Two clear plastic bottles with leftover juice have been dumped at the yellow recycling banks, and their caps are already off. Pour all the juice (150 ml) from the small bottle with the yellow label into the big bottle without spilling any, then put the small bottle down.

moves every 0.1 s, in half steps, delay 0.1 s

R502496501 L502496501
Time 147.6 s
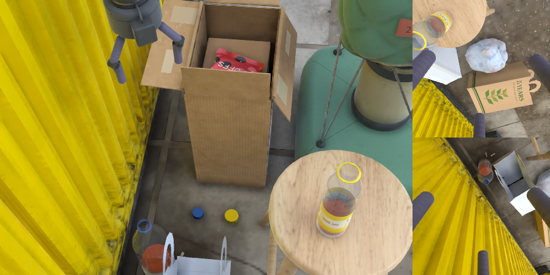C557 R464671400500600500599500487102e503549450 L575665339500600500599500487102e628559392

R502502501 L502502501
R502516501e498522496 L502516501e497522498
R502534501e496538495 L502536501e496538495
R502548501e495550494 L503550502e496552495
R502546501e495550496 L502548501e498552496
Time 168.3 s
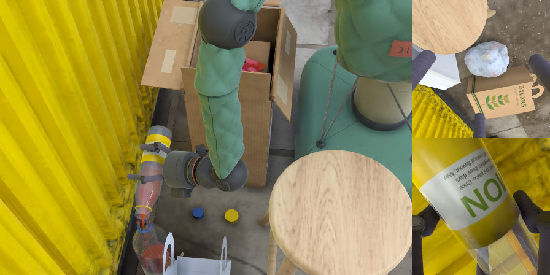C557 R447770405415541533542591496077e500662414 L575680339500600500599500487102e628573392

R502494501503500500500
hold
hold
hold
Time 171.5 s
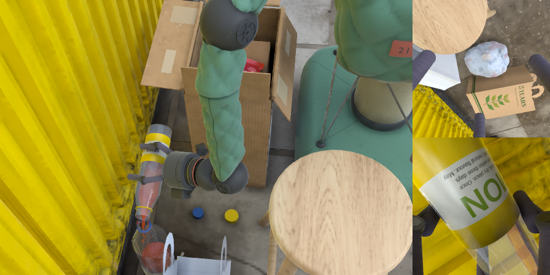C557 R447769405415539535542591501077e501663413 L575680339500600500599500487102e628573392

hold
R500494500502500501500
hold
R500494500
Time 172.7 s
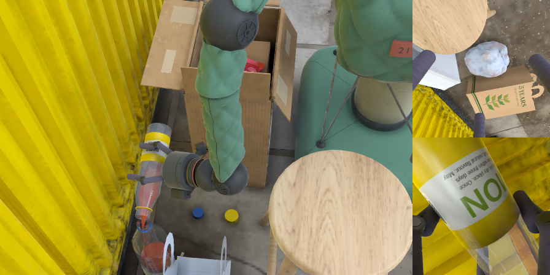C557 R447768404415539537543590504077e501662413 L575680339500600500599500487102e628573392

R502494501503500500500
hold
hold
R500494500
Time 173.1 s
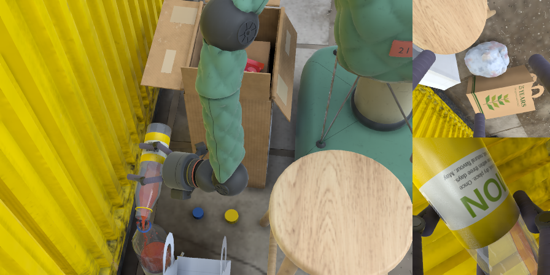C557 R447768404415538537543590505077e501662412 L575680339500600500599500487102e628573392

R500492500502500501500
hold
R502492501503500500500
hold
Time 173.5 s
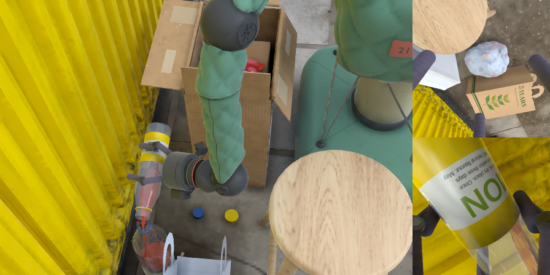C557 R447767404415538537543590506077e501662412 L575680339500600500599500487102e628573392

hold
R500494500503500500500
hold
R501492498
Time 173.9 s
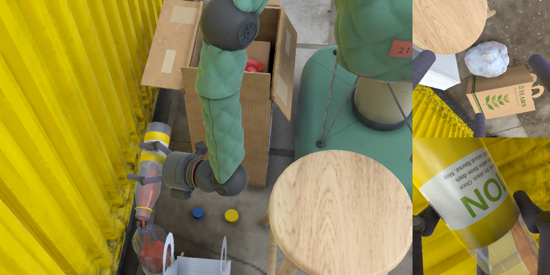C557 R447767404415538538543590507077e501662412 L575680339500600500599500487102e628573392

R501492498502500501500
hold
R500494500503500500500
R500494500
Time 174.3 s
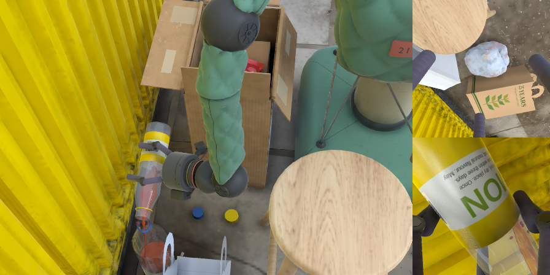C557 R447767404415537538543590508077e501662412 L575680339500600500599500487102e628573392

R500492500503500500500
hold
R502492501503500500500
R502492501
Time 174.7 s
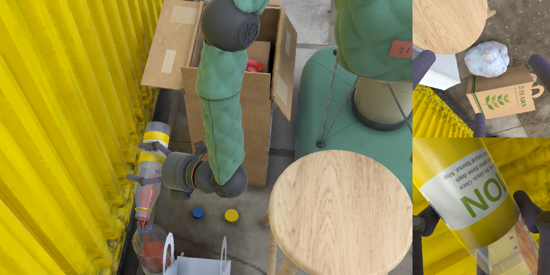C557 R447766404416537539544589510077e501662412 L575680339500600500599500487102e628573392

R500492500503500500500
hold
R501494498503500500500
R503492500503500500500
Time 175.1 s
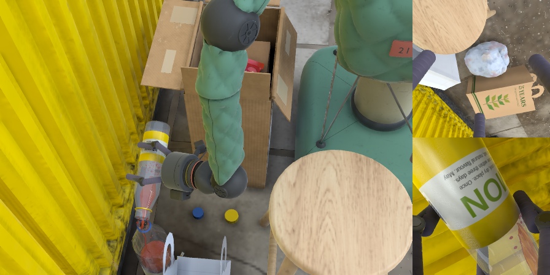C557 R447766404416537539544589511077e501662411 L575680339500600500599500487102e628573392

hold
R500492500503500500500
R500492500504500501500
hold
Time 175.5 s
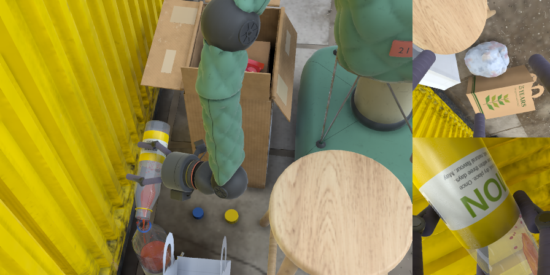C557 R447765404416536540544589513077e502661411 L575680339500600500599500487102e628573392

R501492498
R501492498503500500500
hold
R502492501503500500500
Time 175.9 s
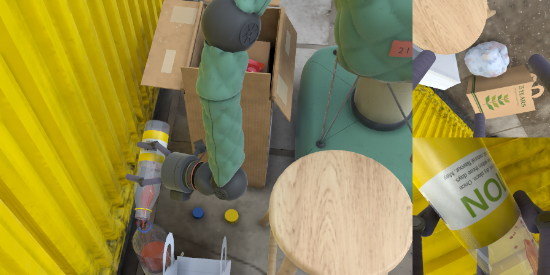C557 R447764403416535541544589514077e502661411 L575680339500600500599500487102e628573392

R502492501503500500500
R501492498504500501500
R501492498
R501492498504500501500
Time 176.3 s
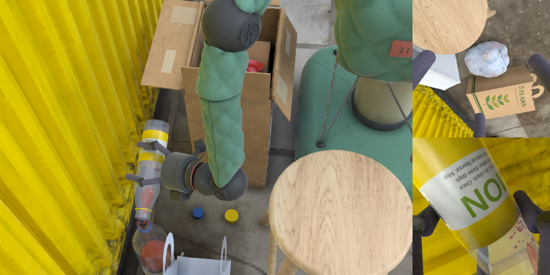C557 R447764403416534542544588516077e502661411 L575680339500600500599500487102e628573392

hold
R501492498503500500500
R501492498503500500500
R501492498504500498500
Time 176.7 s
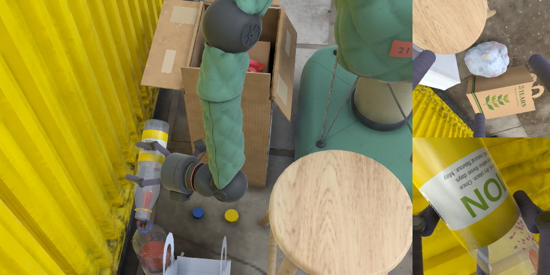C557 R447763403416534542544588518077e502661410 L575680339500600500599500487102e628573392

hold
R500492500503500500500
R500492500504500501500
R500492500
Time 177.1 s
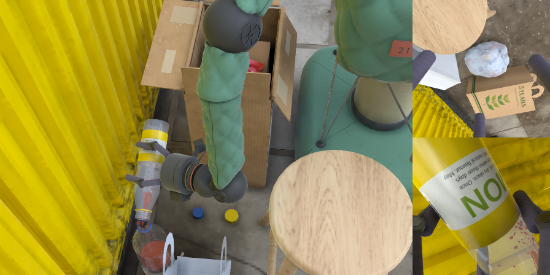C557 R447762402416533543545587520077e502661410 L575680339500600500599500487102e628573392

R501492498504500501500
R501492498504500501500
R501490498
R500492500504500498500
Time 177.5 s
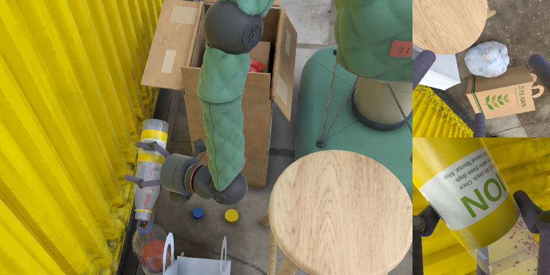C557 R447762402416532544545587522077e503662410 L575680339500600500599500487102e628573392

R500490500504500498500
R501492498506500499500
R501492498
R501492498504500501500
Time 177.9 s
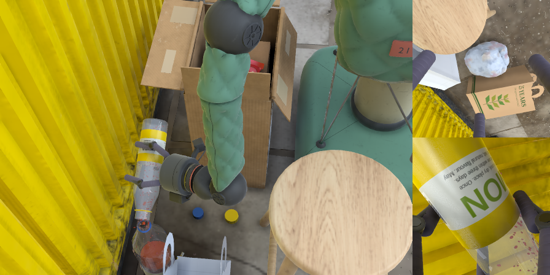C557 R447761402416532545545586525077e503661409 L575680339500600500599500487102e628573392

R500490497506500499500
R500490497506500499500
R501490496506500499500
R502488497507500500500
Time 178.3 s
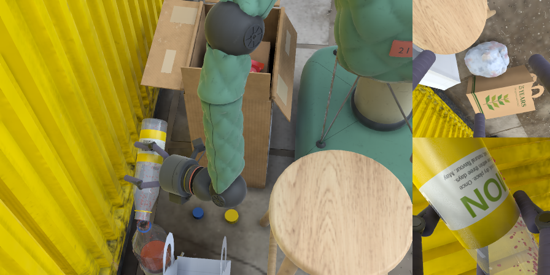C557 R447760401416531546546585527077e503661409 L575680339500600500599500487102e628573392

R501488496507500500500
R501488496508500499500
R501488496508500499500
R501488496508500499500
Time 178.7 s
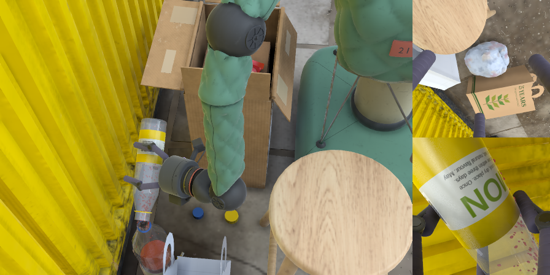C557 R447759400417529547546583531077e504662408 L575680339500600500599500487102e628573392

R501488496507500500500
R500490497506500499500
hold
hold
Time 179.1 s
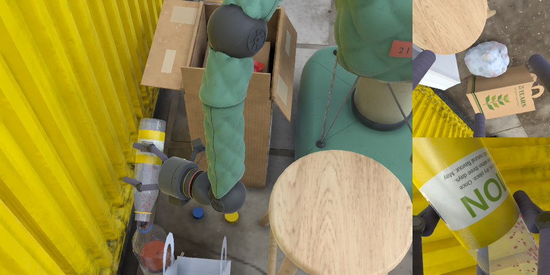C557 R447758400417527548547581534077e504662408 L575680339500600500599500487102e628573392

hold
hold
hold
hold
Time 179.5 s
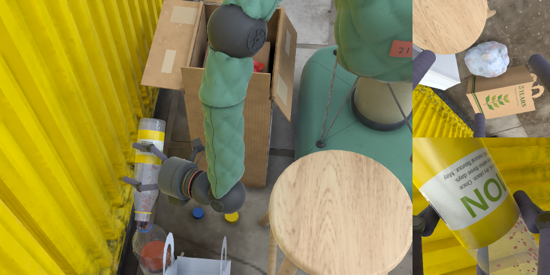C557 R446758400417528548547581534077e504662408 L575680339500600500599500487102e628573392

hold
hold
hold
hold
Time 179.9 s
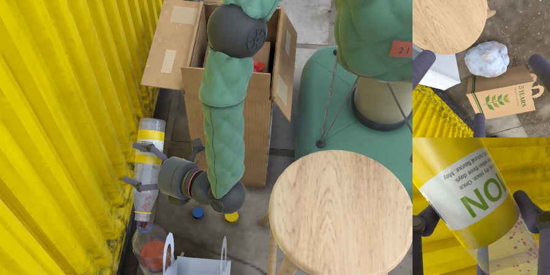C557 R446758400417528548547581534077e504662408 L575680339500600500599500487102e628573392

hold
hold
hold
hold
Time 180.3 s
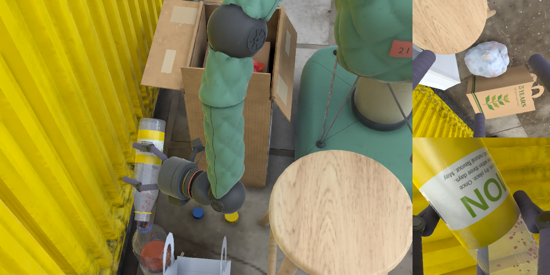C557 R446758400417528548547581534077e504662408 L575680339500600500599500487102e628573392

hold
hold
hold
hold
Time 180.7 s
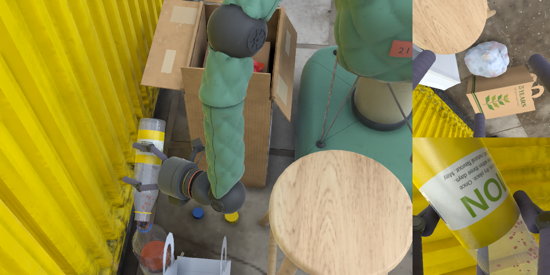C557 R446758400417528548547581534077e504662408 L575680339500600500599500487102e628573392

hold
hold
hold
hold
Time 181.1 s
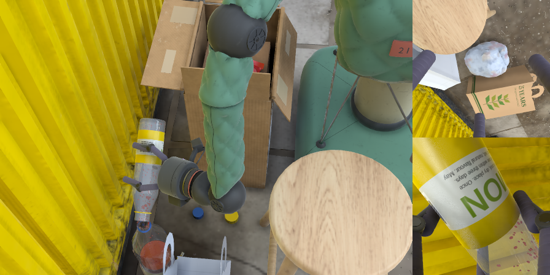C557 R446758400417528548547581534077e504662408 L575680339500600500599500487102e628573392

hold
hold
hold
hold
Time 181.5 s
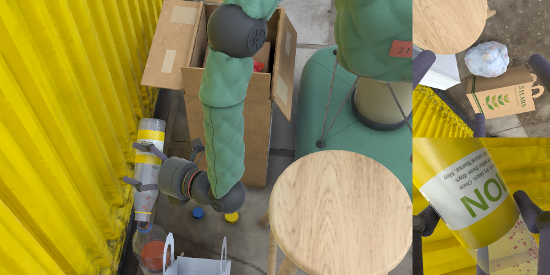C557 R446758400417528548547581534077e504662408 L575680339500600500599500487102e628573392

hold
hold
hold
hold
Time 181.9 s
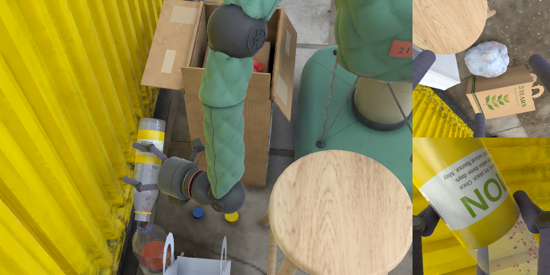C557 R446758400417528548547581534077e504662408 L575680339500600500599500487102e628573392

hold
hold
hold
hold
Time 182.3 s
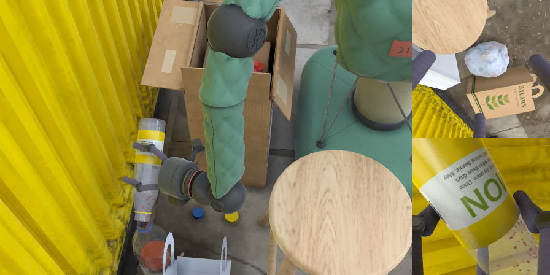C557 R446758400417528548547581534077e504662408 L575680339500600500599500487102e628573392

hold
hold
hold
hold
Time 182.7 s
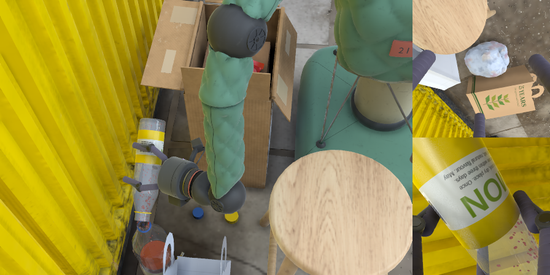C557 R446758400417528548547581534077e504662408 L575680339500600500599500487102e628573392

hold
hold
hold
hold
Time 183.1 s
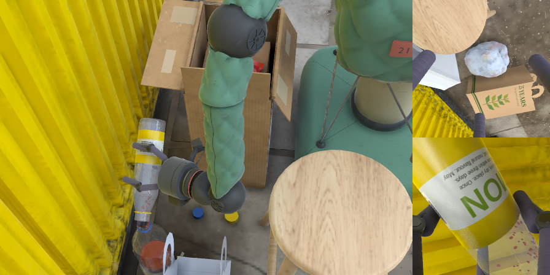C557 R446758400417528548547581534077e504662408 L575680339500600500599500487102e628573392

hold
hold
hold
hold
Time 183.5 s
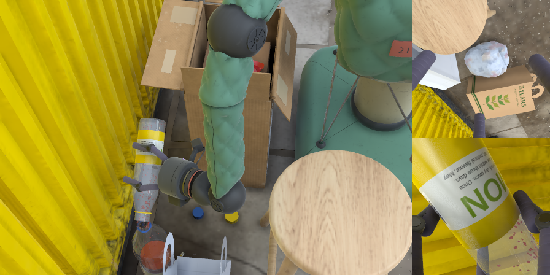C557 R446758400417528548547581534077e504662408 L575680339500600500599500487102e628573392

hold
hold
hold
hold
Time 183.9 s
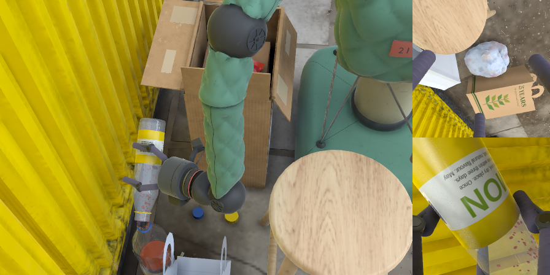C557 R446758400417528548547581534077e504662408 L575680339500600500599500487102e628573392

hold
hold
hold
hold
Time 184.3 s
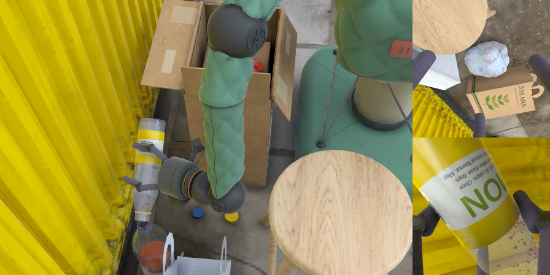C557 R446758400417528548547581534077e504662408 L575680339500600500599500487102e628573392

hold
hold
hold
hold
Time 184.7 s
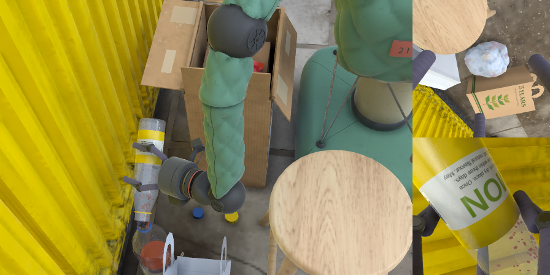C557 R446758400417528548547581534077e504662408 L575680339500600500599500487102e628573392

hold
hold
hold
hold
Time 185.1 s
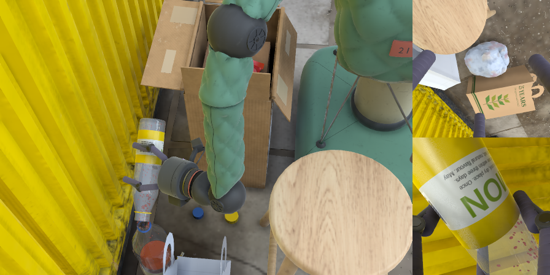C557 R446758400417528548547581534077e504662408 L575680339500600500599500487102e628573392

hold
hold
hold
hold
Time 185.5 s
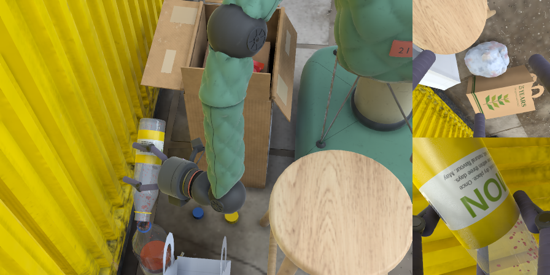C557 R446758400417528548547581534077e504662408 L575680339500600500599500487102e628573392

hold
R502500504493500503500
R503506510486500502500
R502512514478500504500
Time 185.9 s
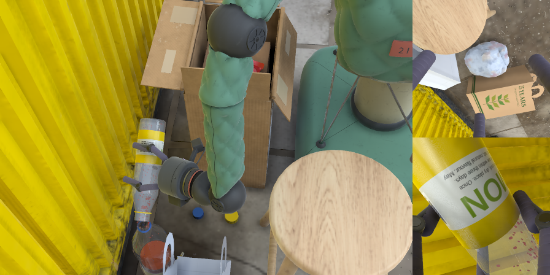C557 R447759400417528547546583532077e504662408 L575680339500600500599500487102e628573392

R503516517470500503500
R503518517468500504500
R503520517466500503500
R504520515465500504500
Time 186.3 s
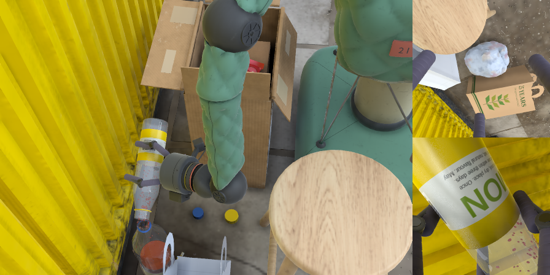C557 R447762403416534542544588517077e502660410 L575680339500600500599500487102e628573392

R502518514465500504500
R503518510465500504500
R503514510465500504500
R503504507467498501500
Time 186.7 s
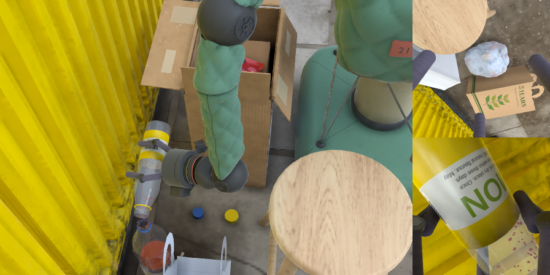C557 R447766404415540534542591498077e500659413 L575680339500600500599500487102e628573392

R504484505467494498500
R505450496466488493500
R513420492464482489500
R523400485462478485500
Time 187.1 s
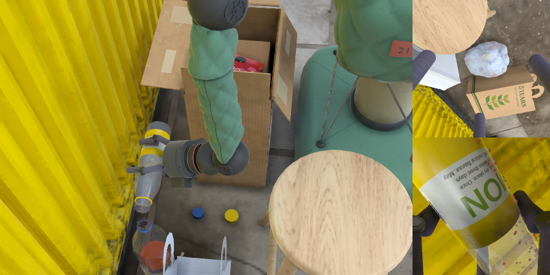C557 R448760404415548520546587483077e495647416 L575680339500600500599500487102e628573392

R533392482461476482500
R545392476461476482500
R553396472461476482500
R563400467461476482500
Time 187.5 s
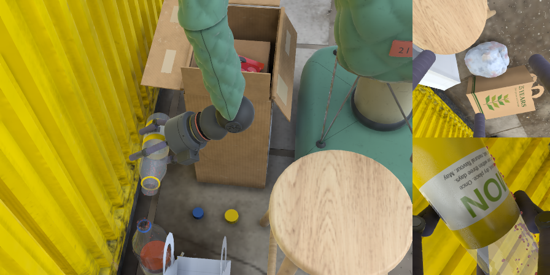C557 R454743400419559496557577471077e492622422 L575680339500600500599500487102e628573392

R570404462461474482500e504394528
R578408457461474482500e510400527
R584412452461474482500
R592418448461474482500
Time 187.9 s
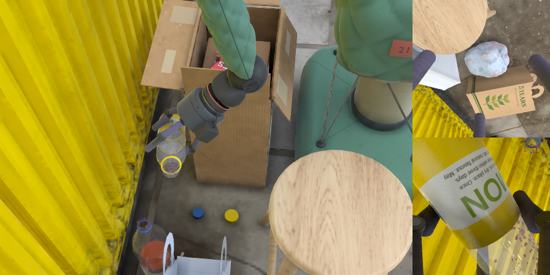C557 R467728394428564471570562465077e494605427 L575680339500600500599500487102e628573392

R598422447461474482500
R601430445461474482500
R607436441460474483500
R611442439458474482500
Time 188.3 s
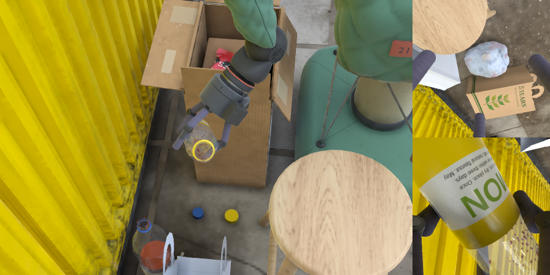C557 R483716385441562448581546463077e499595429 L575680339500600500599500487102e628573392

R612448438458474482500
R613456439458472482500
R613464439460472483500
R613472439460472483500
